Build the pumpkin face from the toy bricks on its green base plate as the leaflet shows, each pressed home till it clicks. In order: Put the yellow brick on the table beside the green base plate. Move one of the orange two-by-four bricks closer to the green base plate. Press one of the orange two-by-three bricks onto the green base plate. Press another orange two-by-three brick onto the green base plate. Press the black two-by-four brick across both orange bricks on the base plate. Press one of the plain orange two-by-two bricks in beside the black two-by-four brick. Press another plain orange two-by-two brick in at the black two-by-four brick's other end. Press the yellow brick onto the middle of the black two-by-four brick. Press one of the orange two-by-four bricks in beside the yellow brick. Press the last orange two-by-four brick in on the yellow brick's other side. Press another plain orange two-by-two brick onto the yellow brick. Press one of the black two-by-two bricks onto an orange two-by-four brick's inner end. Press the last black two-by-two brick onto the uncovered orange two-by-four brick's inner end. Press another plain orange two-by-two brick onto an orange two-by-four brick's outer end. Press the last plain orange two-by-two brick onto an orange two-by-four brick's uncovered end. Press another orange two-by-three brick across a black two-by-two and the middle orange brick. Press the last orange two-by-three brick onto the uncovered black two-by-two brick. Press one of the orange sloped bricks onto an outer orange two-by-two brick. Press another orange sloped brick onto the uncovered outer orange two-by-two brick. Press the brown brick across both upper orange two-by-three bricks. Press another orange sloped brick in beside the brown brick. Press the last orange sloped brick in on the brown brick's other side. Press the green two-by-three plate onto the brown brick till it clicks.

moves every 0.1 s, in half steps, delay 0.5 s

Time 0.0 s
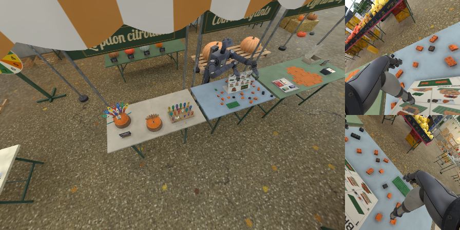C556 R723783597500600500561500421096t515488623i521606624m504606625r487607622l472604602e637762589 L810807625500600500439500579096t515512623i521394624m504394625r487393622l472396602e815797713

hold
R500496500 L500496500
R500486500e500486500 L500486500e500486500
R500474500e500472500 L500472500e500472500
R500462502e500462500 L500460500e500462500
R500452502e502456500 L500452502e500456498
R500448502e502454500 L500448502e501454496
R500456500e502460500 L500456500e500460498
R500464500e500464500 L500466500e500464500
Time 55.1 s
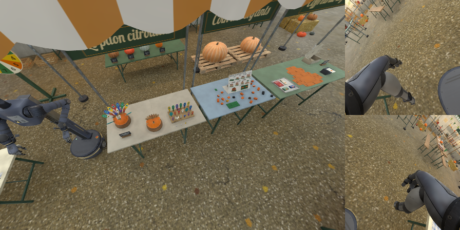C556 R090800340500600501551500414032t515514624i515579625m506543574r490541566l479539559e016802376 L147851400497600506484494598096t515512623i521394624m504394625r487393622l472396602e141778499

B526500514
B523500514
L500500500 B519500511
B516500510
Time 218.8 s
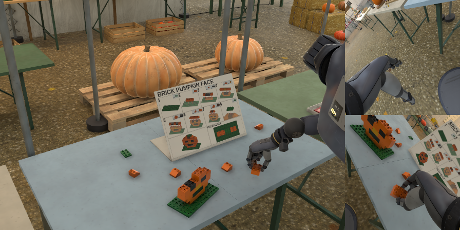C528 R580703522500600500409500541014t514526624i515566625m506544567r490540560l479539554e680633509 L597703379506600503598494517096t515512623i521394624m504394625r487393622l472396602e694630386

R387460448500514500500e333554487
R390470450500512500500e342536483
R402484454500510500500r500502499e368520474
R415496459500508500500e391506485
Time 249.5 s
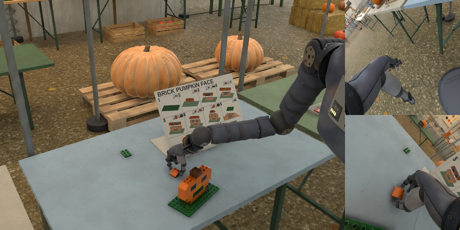C528 R505715530500600500426500567023t515520625i516573626m506543574r490540566l479539559e602660533 L597703379506600503598494517096t515512623i521394624m504394625r487393622l472396602e694630386

Rt502527491i504473489m500500497r500500497l500500497
R500496500t504537486i506466484m500500497
R501472498m500500497r500500497l501500497e499494511
R505446491m500500497r500500497l501501498e500494516
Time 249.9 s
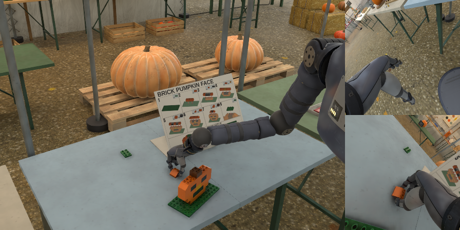C528 R505715531500600500426500567017t515523625i515567626m506543574r490540566l479539559e602660533 L597703379506600503598494517096t515512623i521394624m504394625r487393622l472396602e694630386

R512426470i507466484m500500497l501501498e501498507
R519418446500498500500m500500497r500500497l500500498
R521412427500496500500
R525412415499494497500t503536486m500500497r500501497l500500498
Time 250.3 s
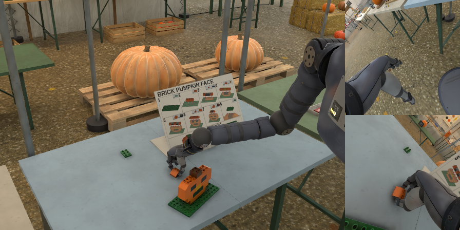C528 R505713530500600500426500567014t515525624i515565625m506544571r490540563l479539556e602659533 L597703379506600503598494517096t515512623i521394624m504394625r487393622l472396602e694630386

R527414412499494497500
R526424413m500500497r500501498l500501498
R525448415500496500500e477508464
R523474421
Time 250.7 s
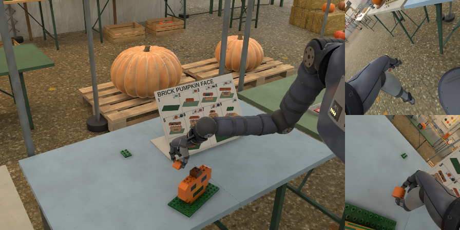C528 R508699523499600500425499567014t516525624i515565625m507544568r490540560l479540554e603659534 L597703379506600503598494517096t515512623i521394624m504394625r487393622l472396602e694630386

R519500437m500501499r500501499l500501499
R514514455
R507514476
R501506494498498499500r499502499
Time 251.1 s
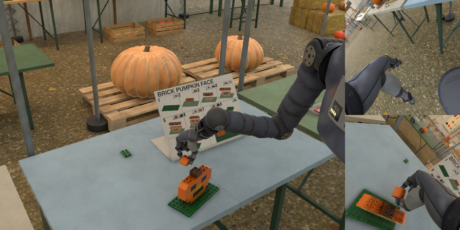C528 R513682505500600500423500564014t515525624i515565625m507544564r490541557l479540552e599661527 L597703379506600503598494517096t515512623i521394624m504394625r487393622l472396602e694630386

hold
hold
R499508502
R497518501
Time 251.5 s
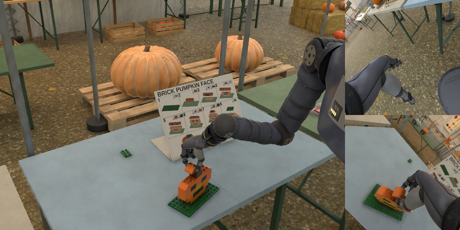C528 R517682492500600500423500563015t515525624i515565625m507545563r490542556l478541551e598663520 L597703379506600503598494517096t515512623i521394624m504394625r487393622l472396602e694630386

R497524501
R500526500
R502520501
R502514501
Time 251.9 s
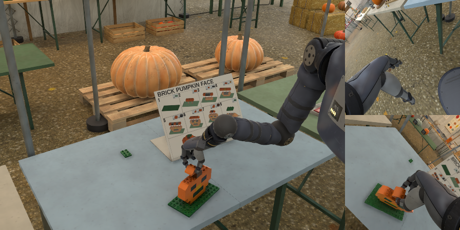C528 R517682492500600500422500563015t515525624i515565625m507545563r490543556l478542551e599663520 L597703379506600503598494517096t515512623i521394624m504394625r487393622l472396602e694630386

R499510502
R499510502
R500514500
R502516501
